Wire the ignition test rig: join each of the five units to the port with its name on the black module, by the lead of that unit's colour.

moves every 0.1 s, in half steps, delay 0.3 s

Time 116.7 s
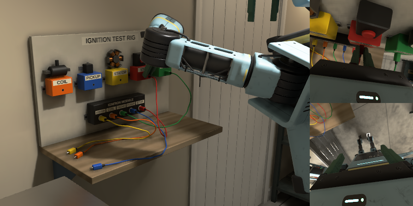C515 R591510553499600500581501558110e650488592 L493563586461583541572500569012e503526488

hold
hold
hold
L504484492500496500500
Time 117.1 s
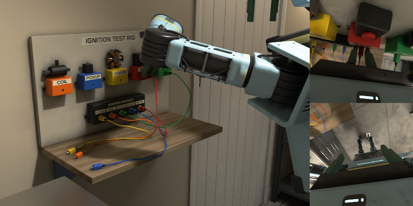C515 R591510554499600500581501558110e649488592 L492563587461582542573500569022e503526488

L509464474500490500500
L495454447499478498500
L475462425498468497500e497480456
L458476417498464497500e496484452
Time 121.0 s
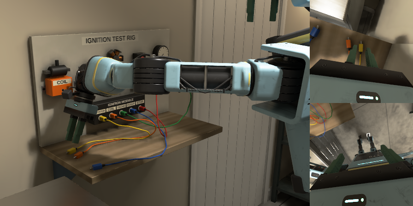C515 R591510554499600500581501558110e650488592 L433604511473591470426500567026e498543470

L500508500
hold
hold
L500500500500500500474
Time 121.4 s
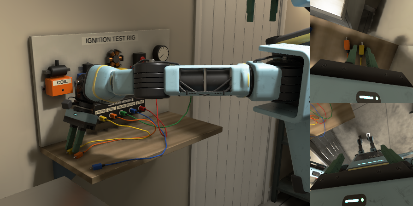C515 R591510554499600500581501558110e650488592 L433611511473591470425500567026e498546471

hold
hold
hold
hold
hold
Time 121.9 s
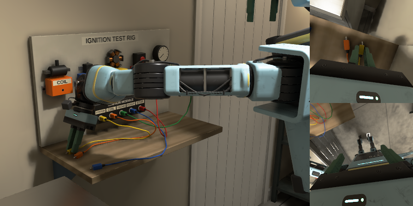C515 R591510554499600500581501558110e650488592 L432611511473591470425500567013e498546471

L502496499500502500500
L507476495500504500500
L512452492500508500500
L517436493500520500500e502466453
L523432494500532500500
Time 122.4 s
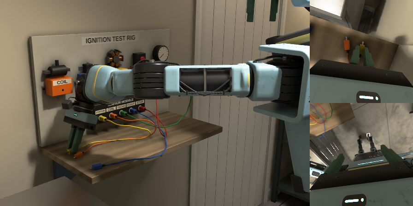C515 R591510554499600500581501558110e650488592 L433610511473591470426500567013e498546471

L527436501500538500500
L530436508500538500500
L535440515499538498500
L538444520501536497500
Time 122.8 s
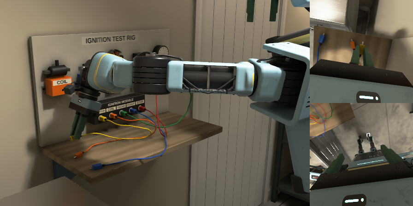C515 R591510554499600500581501558110e649488592 L437597509467591475439499579013e499540461

L540446523502536499500
L541450528500538500500
L544454533500538500500
L546456539500538500500e502484496
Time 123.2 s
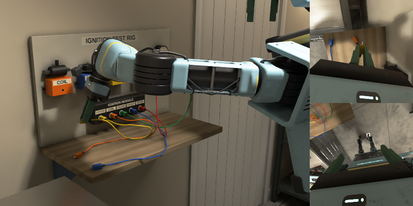C515 R591510554499600500581501558110e649488592 L445584513462591485463499593012e500537452

L547460540499538498500e504482495
L548464545502538499500
L547468548502536499500
L548470549500538500500
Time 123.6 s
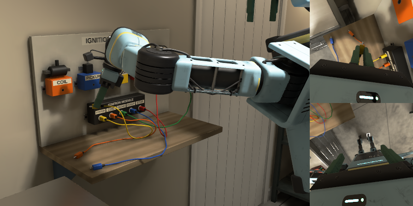C515 R591510554499600500581501558110e649488592 L455574520459591497491500600012e501535448

L548472552500538500500
L546476556500538500500
L544480557502538499500
L544482560502538499500e498482526
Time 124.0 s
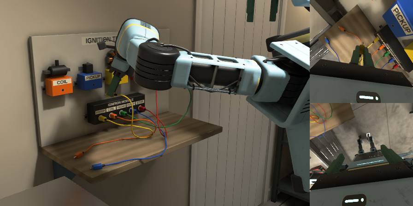C515 R591510554499600500581501558110e650488592 L465567530459591508519500598012e501532450

L540486562500536500500
L537488567500538500500
L529496570502538499500
L516504569502536499500
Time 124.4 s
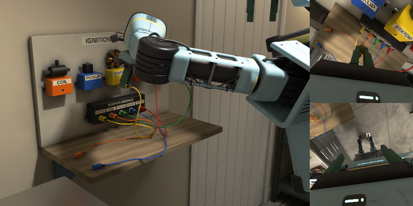C515 R591510554499600500581501558110e650488592 L475563542463591519546500589012e501530455

L501510558500528500500
L491512543500520500500
L493508525
hold
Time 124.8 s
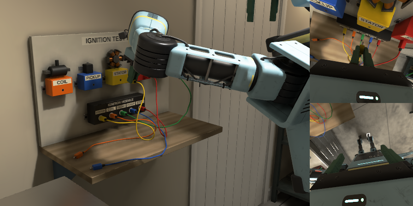C515 R591510554499600500581501558110e650488592 L480563556470591528568500574012e500528464

L500500500501500502500
L499500498
hold
hold
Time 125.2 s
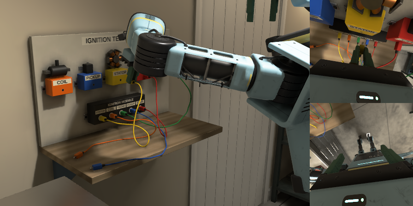C515 R591510554499600500581501558110e650488592 L479564561472591530572500569012e500528469

hold
L486498500499500498500
L473498504
L472500509
L477500513
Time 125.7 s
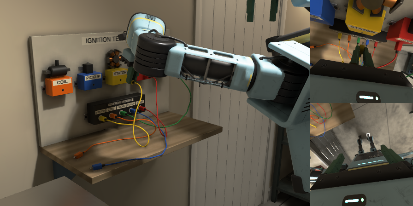C515 R591510554499600500581501558110e650488592 L478564561471591530572500569012e500528468

L485498513
L488500511e502492513
L486500512
L483502514
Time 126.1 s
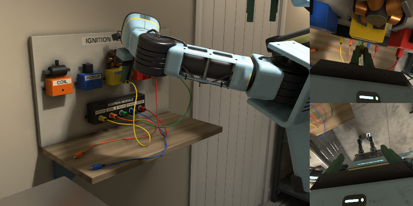C515 R591510554499600500581501558110e650488592 L473564563472591529572500569012e500528471

L480502516
L476502521
L474502523
L468502527
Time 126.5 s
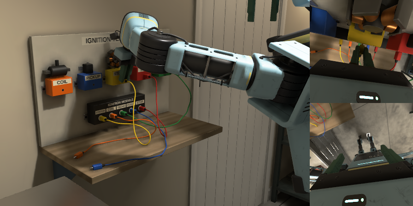C515 R591510554499600500581501558110e650488592 L471564565473592529573500569012e500527474

L466502528505498504500
L469502526
L482502512
L494502499
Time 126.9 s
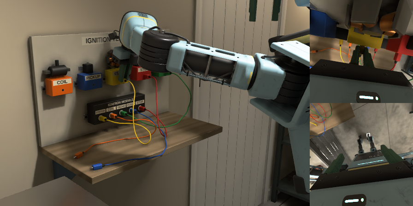C515 R592509552499600500581501558110e650488592 L471563565475593527573500569012e501527478

L498502497
L501502497
hold
hold
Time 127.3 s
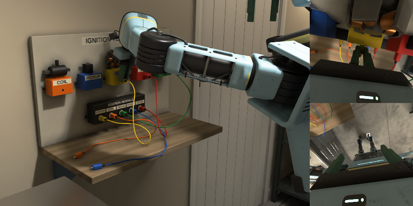C515 R591510554499600500581501558110e650488592 L471564565473592529573500569012e500528475

hold
L501500497500500500510
hold
hold
hold
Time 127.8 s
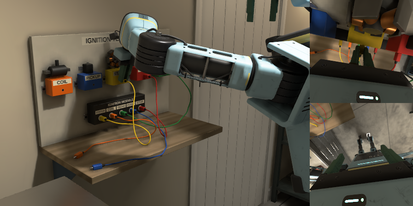C515 R591510554499600500581501558110e650488592 L471564565472591530573500569012e500528474

hold
hold
L506478491500494500500
L510456479500488500500
L502450464501476502500e504476478
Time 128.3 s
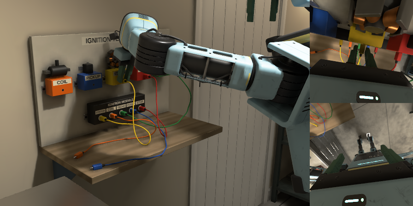C515 R591510554499600500581501558110e650488592 L471564565472591530572500569022e500528473

L492462452501466502500e503480473
L481474445501462502500e502486467
L474484440501462504500e501494466
L471494440501460504500
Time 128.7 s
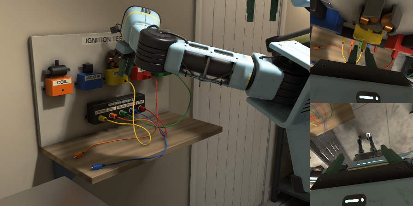C515 R591510554499600500581501558110e649488592 L472557561469591527566500576022e501525471

L470500438499460503500
L469506441499462503500
L469508441501462504500
L469514441501460504500
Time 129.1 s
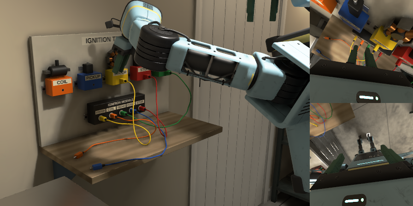C515 R591510554499600500581501558110e650488592 L467553548460590519541500591022e501524464

L468516442499460503500
L469522444498462504500
L470524446498462504503
L471528447498462504500
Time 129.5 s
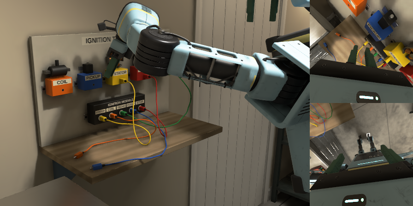C515 R591510554499600500581501558110e650488592 L460554536454589507514499599022e501526458

L471532447498460504500e499506491
L473536450498460504500e500506493
L475538454498460504500
L478542457498462504500
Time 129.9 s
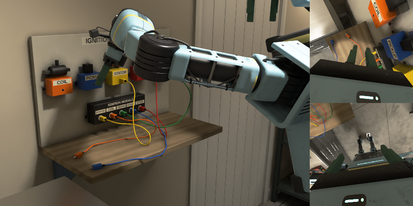C515 R591510554499600500581501558110e650488592 L453559524452587493485500599025e501529455

L479546459498462504500
L481548462498462504500
L482552464497460502500
L484552470497462502500
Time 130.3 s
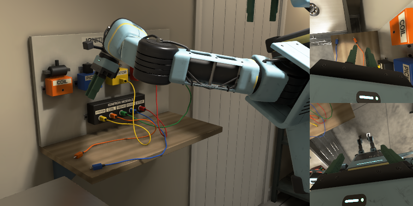C515 R591510554499600500581501558110e649488592 L448568514454586478456500590025e500531454

L487554475497462502500
L491558477495462503500e497512524
L495558482495462503500e495512535
L495560486497462502500
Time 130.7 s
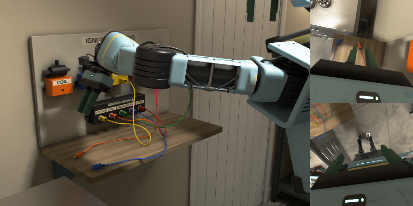C515 R591510554499600500581501558110e649488592 L444579506461585464433500574025e500535456

L498562489497462502500
L500556493497470502500
L501544497498480501500
L500524500500488500500
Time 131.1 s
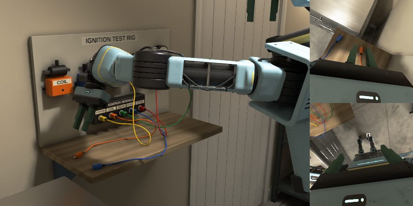C515 R591510554499600500581501558110e650488592 L442591502471583452414500552025e499538463

L500508500
hold
hold
L492514506
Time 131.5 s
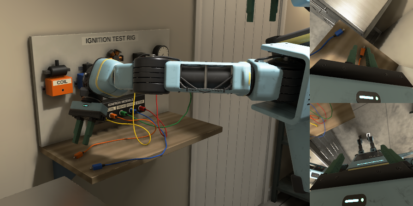C515 R591510554499600500581501558110e650488592 L442601501480582446407500536025e498542469

L487528509
L488536508
L495534503
L500530500
